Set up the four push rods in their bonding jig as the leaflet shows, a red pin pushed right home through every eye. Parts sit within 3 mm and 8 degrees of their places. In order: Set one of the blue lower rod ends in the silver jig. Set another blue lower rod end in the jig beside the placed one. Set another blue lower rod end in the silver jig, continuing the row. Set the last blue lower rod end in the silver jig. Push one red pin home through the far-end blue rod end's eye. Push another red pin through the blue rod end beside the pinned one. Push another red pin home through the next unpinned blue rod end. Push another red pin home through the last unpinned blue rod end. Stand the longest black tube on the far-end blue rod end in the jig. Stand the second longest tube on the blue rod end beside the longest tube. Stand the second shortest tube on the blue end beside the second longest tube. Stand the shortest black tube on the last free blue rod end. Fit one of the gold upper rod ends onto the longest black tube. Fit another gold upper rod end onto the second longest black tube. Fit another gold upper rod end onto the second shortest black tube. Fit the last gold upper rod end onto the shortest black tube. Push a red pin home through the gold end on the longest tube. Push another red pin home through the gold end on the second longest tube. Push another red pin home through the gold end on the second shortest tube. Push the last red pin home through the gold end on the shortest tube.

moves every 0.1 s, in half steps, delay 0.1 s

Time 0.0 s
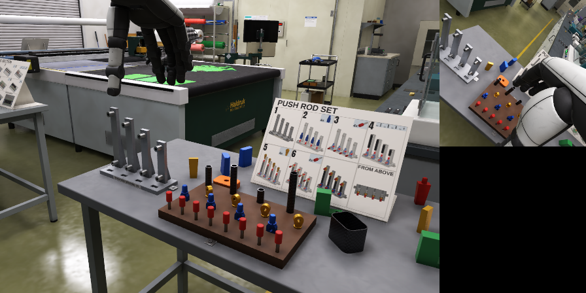C520 R466527415499600499538501592136t521485675i530648677m506649678r482650673l460647646e407476294

hold
B503504497
B511513488
B522525477
R498502507 B530534469
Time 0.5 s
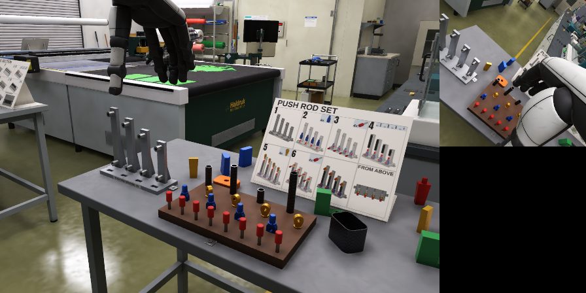C520 R467526417499600500541501591136t521484675i530648677m506649678r482650673l460647646e406476296

B535540463
B536540463
B533536466
B525528473
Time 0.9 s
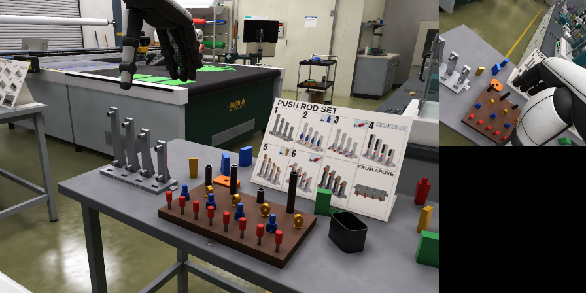C520 R469527432499600499550501587136t521484675i530648677m506649678r482650673l460647646e396476317

B515517483
hold
hold
hold
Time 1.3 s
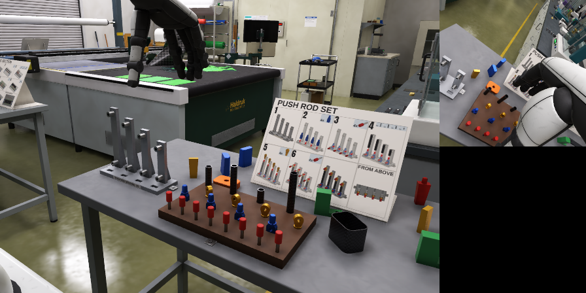C520 R471527437499600499554501584136t521484675i530648677m506649678r482650673l460647646e393476328

hold
hold
hold
hold
R501496499
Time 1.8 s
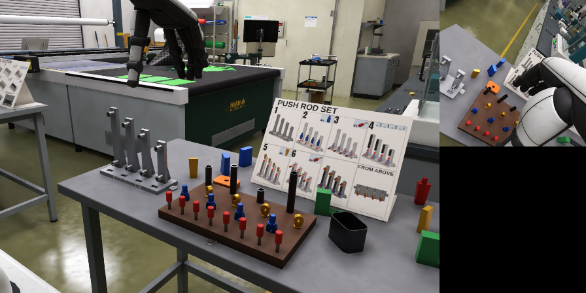C520 R471527437499600499554501584136t521484675i530648677m506649678r482650673l460647646e393476327

R501486499e500486500
R500470500e500468500
R500454500e500458500
R499448499e501458501
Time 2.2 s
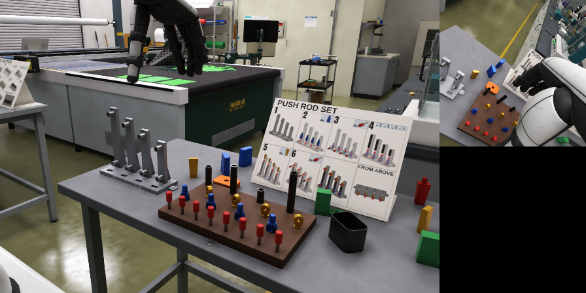C520 R471523437499600499554501584136t521484675i530648677m506649678r482650673l460647646e393472327

R500452497e500458500
R501454499e500458500
R501460499e501460501
R500464500e500460500
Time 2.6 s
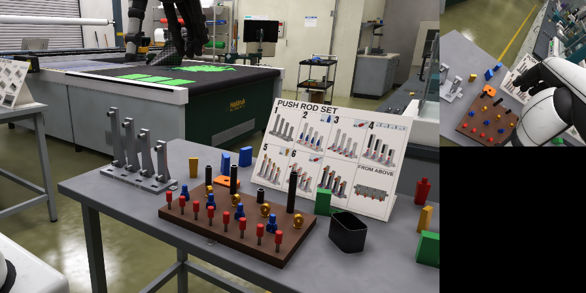C520 R471512437499600499554501584136t521484675i530648677m506649678r482650673l460647646e393463327

R500476500e499462499
hold
hold
hold
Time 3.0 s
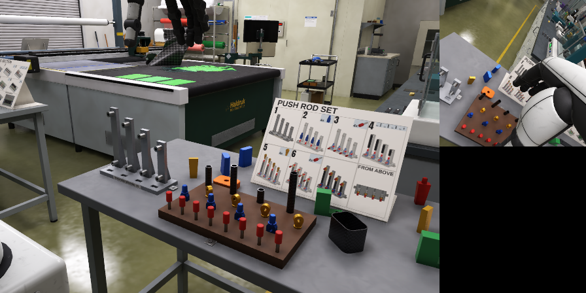C520 R471507437499600499554501584136t521484675i530648677m506649678r482650673l460647646e393456327

hold
hold
hold
Ri498500500m500482499r500493501l500499500
Ri495500500m500444486r500461498l502479508
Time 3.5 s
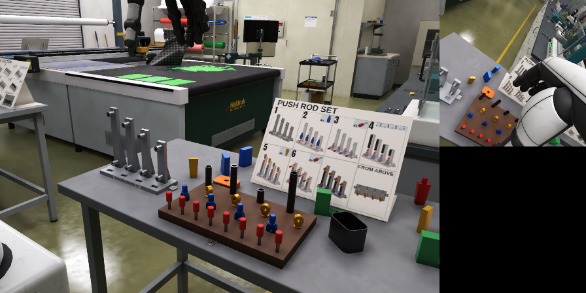C520 R471507437499600499554501584136t521484675i530648677m506648678r482649673l460647646e393456327

Ri493500499m502422452r502417467l507436502
Ri494500499m503440433r503421431l510414467
Rm503474448r502458429l506438435
Rr501492464l502479443
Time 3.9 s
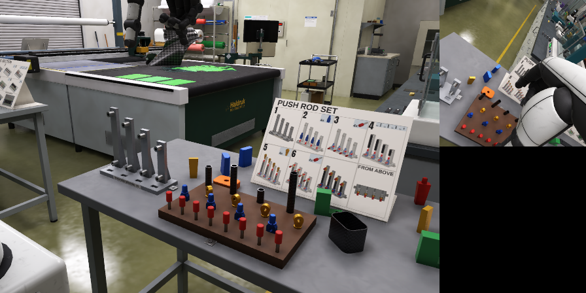C520 R471507437499600499554501584100t521484675i522648676m508564618r485558619l469562629e393456327

Rm500499494r501500493l501500475
Rr501500497l501500496
Rr500501495l501500497
hold
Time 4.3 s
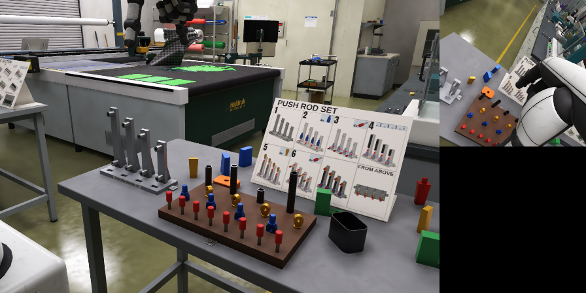C520 R471507437499600499554501584100t521484675i522648676m509562606r486556599l470555589e393456327

Rr500500498
Rl500500499
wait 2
R504522507497496492500t500504501i500489502
R509546517494490483500t500509501i500483502
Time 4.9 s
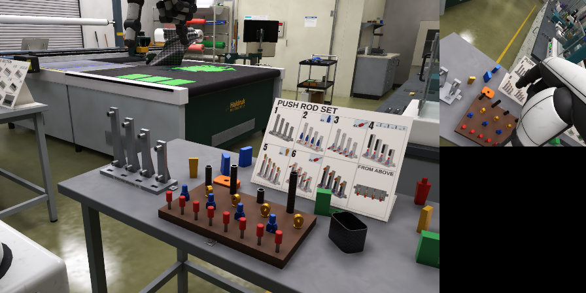C520 R471508437500600499553501585099t521484675i522648676m508562606r486557594l470555585e393456327

R510572530491484475500t500512501i500483501
R510586538491478466500t500513500i500487500
R509590537490474462500t500512500i500487500
R506588534490470462500t500512500i500487500
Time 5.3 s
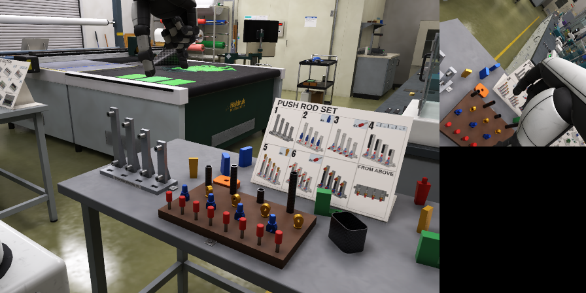C520 R475524443521597493541498591072t522500677i522626678m508562606r486557594l470555585e396456328

R506582531492466465500t500513500i500487500
R506580528492464465500t500512500i500488500
R506576525494464466500t500511500i500488500
R506574523494462469500t500511500i500489500
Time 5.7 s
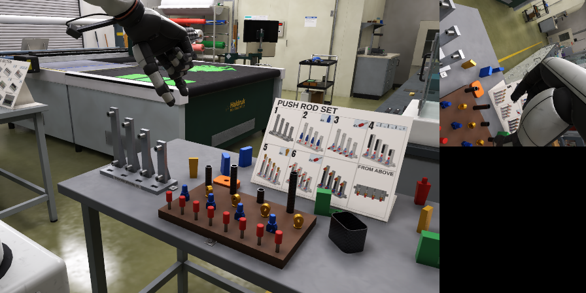C520 R478541450548588494516497599048t522516677i522609678m508562606r486557594l470555585e400455331

R506570520494460472500t500510500i500496500
R504564515494460475500t500510500i500496500
R502546510497470483500t500504500i499500500
R500524503501484493500t500506499i500490499m500500499r500501498l501501498
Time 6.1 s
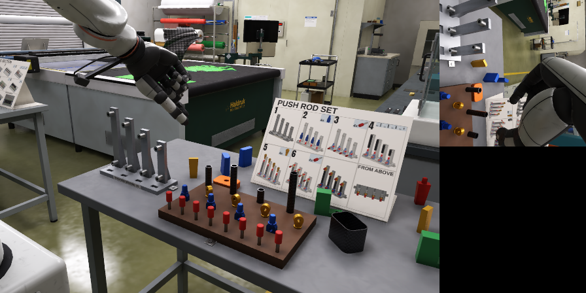C520 R480554455564576506488503599032t522528677i522601678m508562605r486557594l470555585e404454337

R500514500501490496500t500501500i500498500m500501500r500501500l501500499
R501514501500492497500t500504500i500499500m500500501
R504512504500492497500t501510499i501491498m500500499r500500499l500500499
R501514504499492496500t500501500i500501500m500500501r500499500l500500501
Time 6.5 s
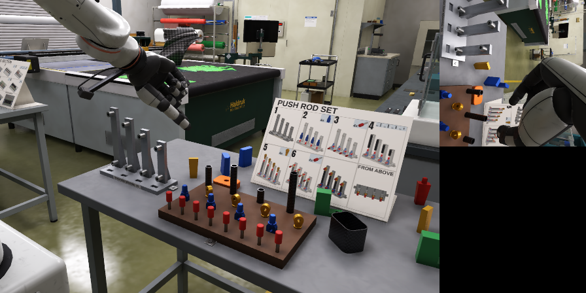C520 R480557456566574511481503598027t522532676i522598678m509562605r486557594l470555584e404453339

R497516500497490497500t500504499i500496499m500501500l500501500
R496516499499490499500t499497501i499506501m500500501r500500501l500500501
R499516499499490499500
R501514501499490499500
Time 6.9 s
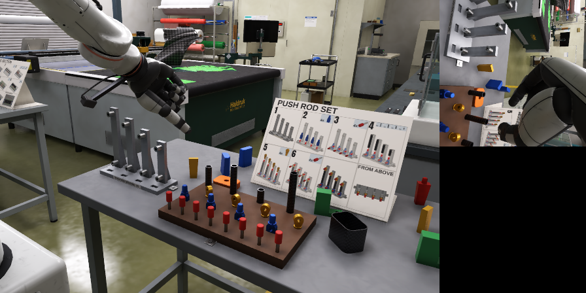C520 R480561457567572515474505596023t522535676i522597678m509562605r486557594l470556585e405453341

R501528504497480497500
R502550507496466493500
R503566506496458493500
R504566504499458496500
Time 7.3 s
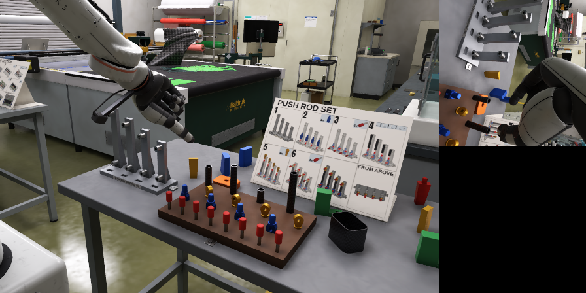C520 R480569459567570526456509590025t521534677i522599678m509562606r486557594l470555585e408453346

R501566501500458500500
R501564501501458504500
R503564500504460507500
R501564496506462508500
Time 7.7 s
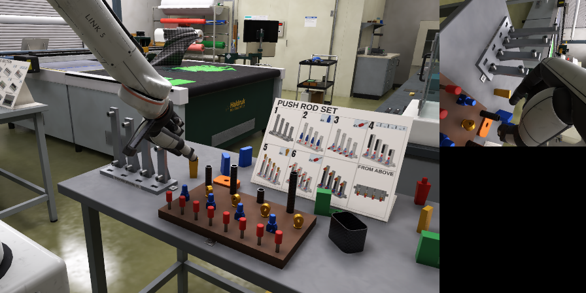C520 R480583461555570546430508571025t521534677i522599678m509562606r486557594l470555585e420455359

R500554494506468508500
R498542493507474507500
R497524494504484504500
R499508496
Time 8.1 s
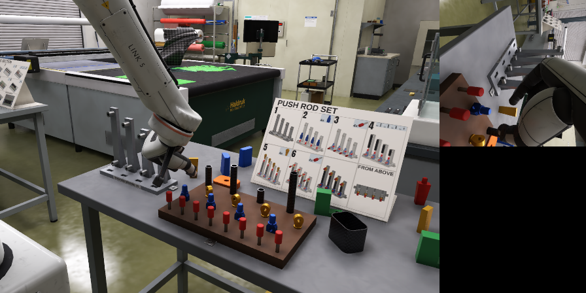C520 R478594460539570560416500554025t521534677i522599678m509562605r486557594l470555585e436461368

hold
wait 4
R501498499
hold
hold
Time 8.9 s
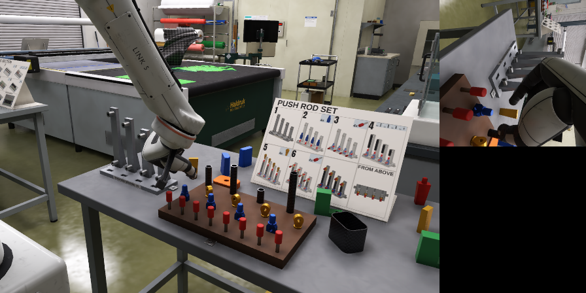C520 R478594460538570560415500553025t521534677i522599678m509562606r486557594l470555585e438461369

R500518500t500503500
R503536500t500507500i499496500
R503542500501502501500
R503536500t500505500i500495500
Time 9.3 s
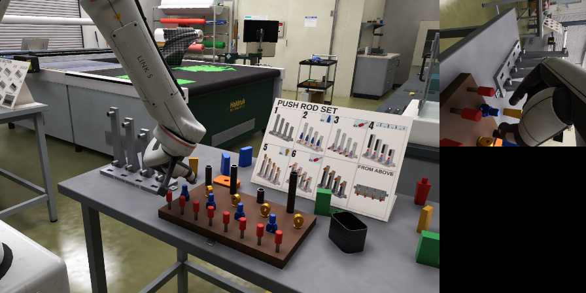C520 R479600461538570560415500553020t521538677i521598678m509561605r486557594l470555585e440463371

R501532499t500504500i500495500
R500526497t500504500i500495500
Rt500504500i500495500
R499502499t500504500i500495500
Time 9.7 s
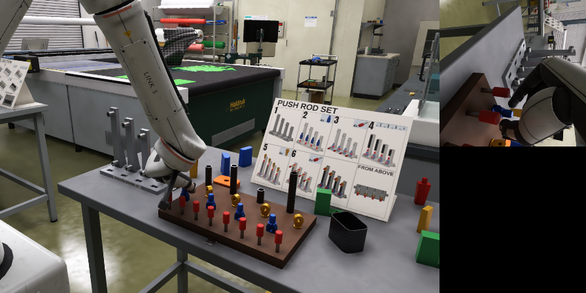C520 R479606461538570560416499554013t522543677i522593678m509561605r486557594l470555585e446467375

R499498499t499505500i500495500
Rt499505500i500494500
Rt500505500i501494500
Rt501505500i501494500
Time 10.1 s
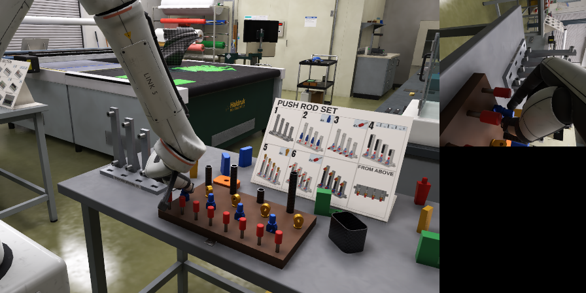C520 R479606461538570560416500554003t521549677i522585678m509561605r486557594l470555585e446467376

Rt500501499i500498499
Rt501506498i501494498m500500499r500500499l501500499
Rt501511496i501489496m500500495r500500496l501500496
Rt501515496i502487496
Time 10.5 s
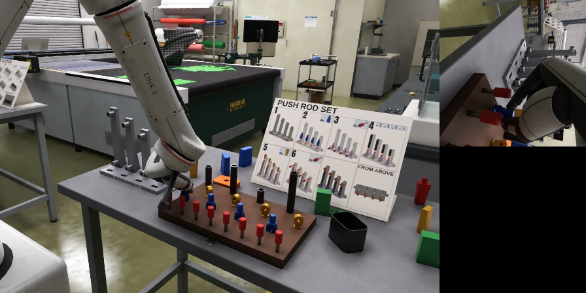C520 R479606461538570560416500554001t521550677i523583678m509562605r486557593l470555584e446467376

Rt501514496m500500495r500500496l501501496
Rm500500495r500500496l501501496
Ri502487496r500500496
R500496497m500500496r500501496l500501497
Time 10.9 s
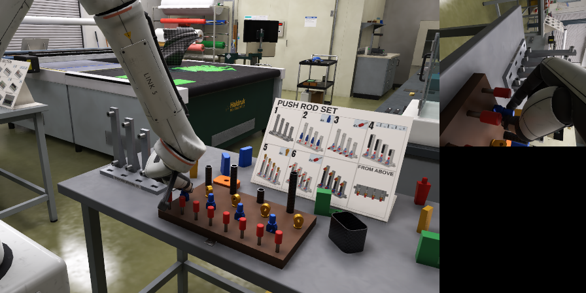C520 R479606461538570560416500554000t521552676i523583678m509562598r486557587l470556579e446467376

R500484497m500500496r500501496l500501497
R499470499
R499460499m500500496r499501496l500501497
R499456499
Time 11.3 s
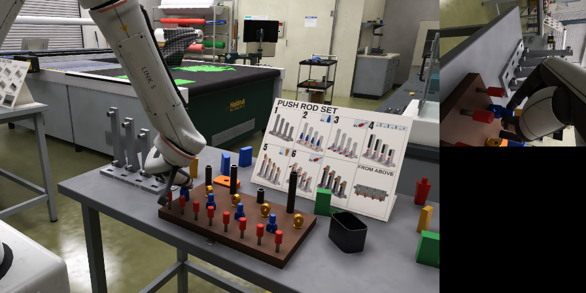C520 R479602461538570560416499554000t521552676i523583678m509562594r487558583l470558575e444466374

R500454497m500501497r499502498l500501498
R500456500
R500470500m500501498r500502499l500501499
hold
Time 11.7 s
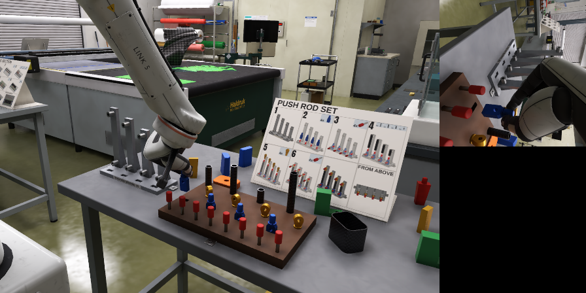C520 R479593461538570560416500554000t521552676i523583678m509563590r486559580l469559573e438461369

hold
R501498499501500499500
hold
hold
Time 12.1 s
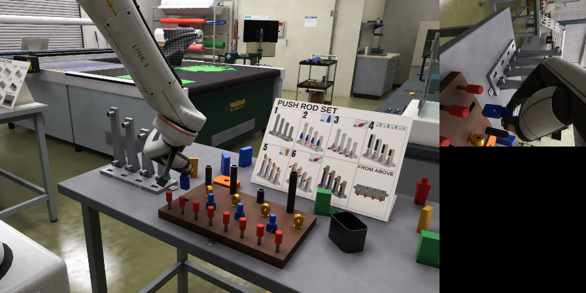C520 R479593461538570560416500554000t521552676i523583678m509564589r486560580l469560572e437461368

R478482512
R454466525504500499500
R428464539506500497500
R413474547507500498500
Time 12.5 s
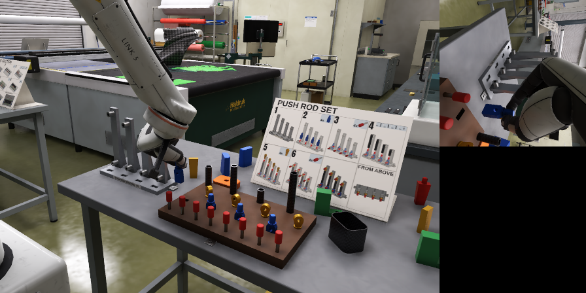C520 R473588464539569561416500554000t521552676i523583678m509564589r486560580l469560572e433459367

R403486551507500498500
R400496551508498497500
R397500551508498497500
R399500552510498498500
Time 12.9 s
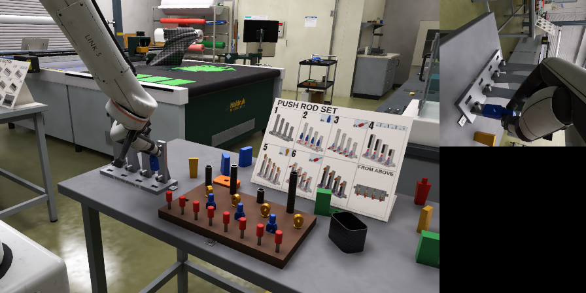C520 R453586476541565564416499554000t521552676i523583678m509564589r486560580l469560572e424457368

R399500552508498500500
R400502551508498500500
R400502551510498498500
R400502551508496497500
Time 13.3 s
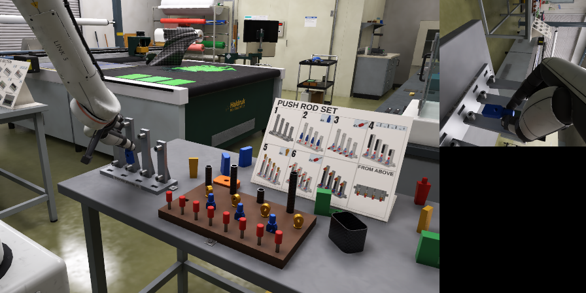C520 R431586488542562567416498555000t521552676i523583678m509564589r486560580l469560572e418458373

R405504552508496497500
R412512554508498500500
R436528552508498500500
R460542547507498498500
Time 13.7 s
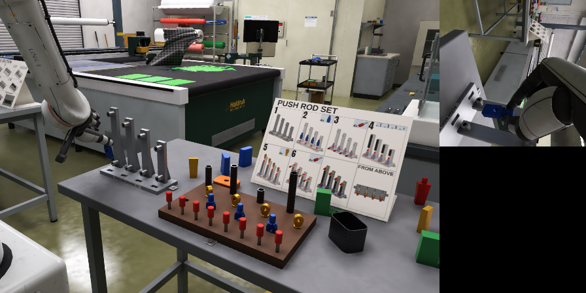C520 R411588500543558570416497554000t521552676i523583678m509564589r486560580l469560572e411461382

R479550541507498498500
R491550535
R499542524
R503530514503498500500
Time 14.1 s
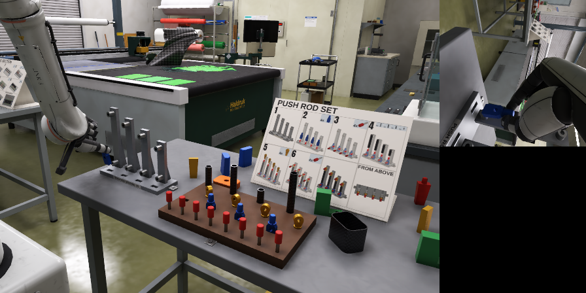C520 R407599509543555571416496554000t521552676i523583678m509564589r486560580l469560572e409469396

R503516506
hold
hold
hold
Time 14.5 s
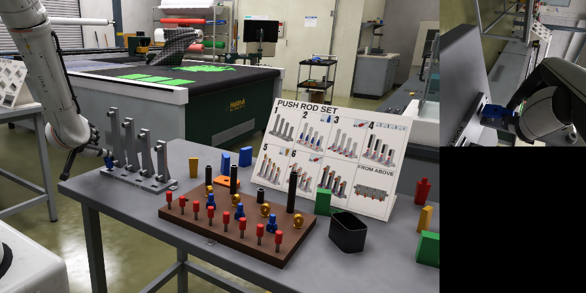C520 R407602511543554572416496553000t521552676i523583678m509564589r486560580l469560572e409472401

hold
hold
R503496497
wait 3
R503504497
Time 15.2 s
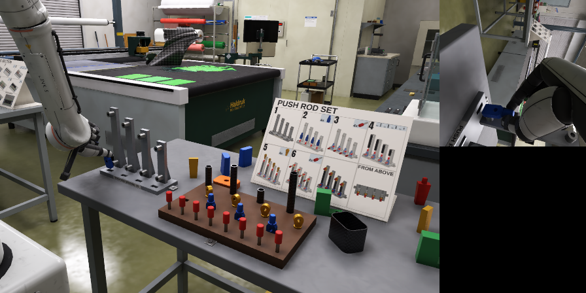C520 R408602511543554572416496553000t521552676i523583678m509564589r486560580l469560572e409472401

R503510497
R503508497503500500500
R501504499
R499502496
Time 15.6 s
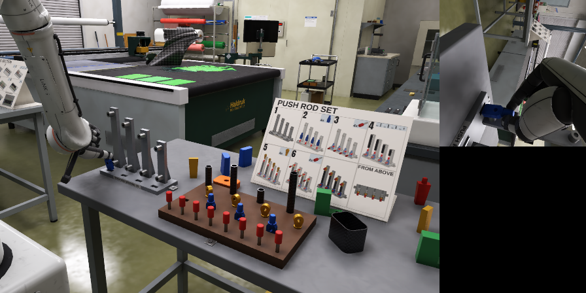C520 R408604511543554573416495553000t521552676i523583678m509564589r486560580l469560572e410474402

R497500494
R497500492
R498500493
R501500499496500501500
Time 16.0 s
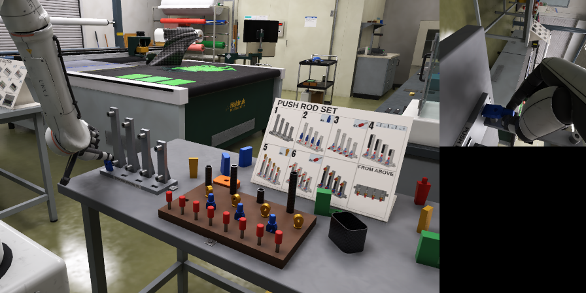C520 R407605510543553573416495553000t521552676i523583678m509564589r486560580l469560572e409474403

R504500501493500504500
R507498507489500509500
R507498510483500512500
R507496510480500512500
